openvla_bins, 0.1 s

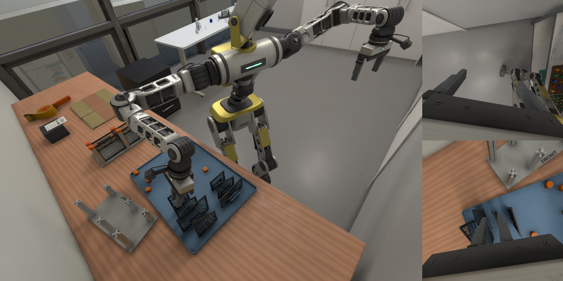R -114 197 666, -15 83 55, -57 -52 63, 22. L 651 -286 849, 13 70 70, -90 39 -22, 110. Base. Camera 1551, -13 -70 -70

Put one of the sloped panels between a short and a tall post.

128 128 128 128 128 128 50 128 128 128 128 128 128 255 128 128 129
